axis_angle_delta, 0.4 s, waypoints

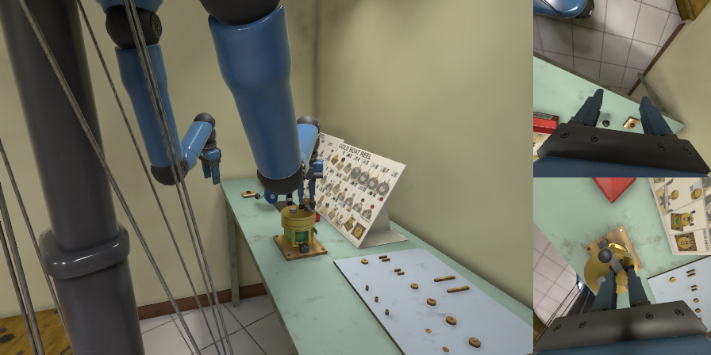R 498 86 165, 0 0 -100, 77 -64 0, 23. L 390 504 162, 11 10 -99, 2 99 10, 64. Base. Camera -166 -581 527, 58 76 -30, 79 -61 -3

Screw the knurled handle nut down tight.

right position: 0.1 0.1 0.0; rotation: -0.01 0.07 1.00 0.2; gripper: 3.8
left position: 0.0 0.0 0.0; rotation: 0.00 0.99 0.11 0.2
base: 0.0 0.0 0.0
